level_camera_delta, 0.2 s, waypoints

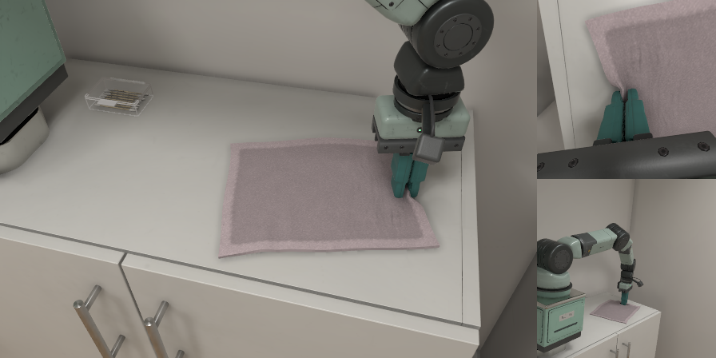R 161 444 443, 0 100 0, -100 0 -1, 7. Camera 1260, -2 70 72, 100 3 0

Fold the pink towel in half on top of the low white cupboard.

R438474500500500457497
